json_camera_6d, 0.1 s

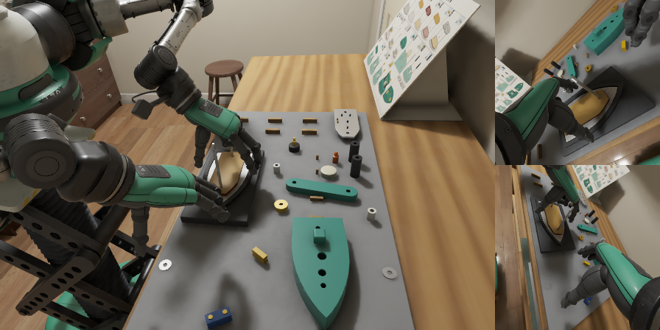R -102 90 475, 9 80 60, 79 -42 44, 96, tips 15 -12 123, 21 106 124, 4 106 125, -13 107 122, -28 104 102. L -43 -1 652, 10 79 61, -97 -6 25, 96, tips 15 12 123, 24 -105 124, 6 -106 125, -10 -40 66, -22 -38 61. Base. Camera 442, -9 -80 -60
{"right": {"position": [-0.102, 0.090, 0.475], "rotation": [-0.603, -0.436, 0.668, 0.793, -0.422, 0.440], "gripper": 0.096, "thumb": [0.015, -0.012, 0.123], "index": [0.021, 0.106, 0.124], "middle": [0.004, 0.106, 0.125], "ring": [-0.013, 0.107, 0.122], "little": [-0.028, 0.104, 0.102]}, "left": {"position": [-0.043, -0.001, 0.652], "rotation": [-0.231, 0.614, -0.755, -0.967, -0.062, 0.245], "gripper": 0.096, "thumb": [0.015, 0.012, 0.123], "index": [0.024, -0.105, 0.124], "middle": [0.006, -0.106, 0.125], "ring": [-0.010, -0.040, 0.066], "little": [-0.022, -0.038, 0.061]}, "base": [0.000, 0.000, 0.000]}

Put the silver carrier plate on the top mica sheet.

{"right": {"position": [-0.102, 0.090, 0.475], "rotation": [-0.603, -0.436, 0.668, 0.793, -0.422, 0.440], "gripper": 0.096, "thumb": [0.015, -0.012, 0.123], "index": [0.021, 0.106, 0.124], "middle": [0.004, 0.106, 0.125], "ring": [-0.013, 0.107, 0.122], "little": [-0.028, 0.104, 0.102]}, "left": {"position": [-0.044, -0.018, 0.639], "rotation": [-0.231, 0.614, -0.755, -0.967, -0.062, 0.246], "gripper": 0.076, "thumb": [0.015, -0.004, 0.124], "index": [0.024, -0.090, 0.125], "middle": [0.006, -0.094, 0.125], "ring": [-0.010, -0.040, 0.067], "little": [-0.021, -0.039, 0.060]}, "base": [0.000, 0.000, 0.000]}
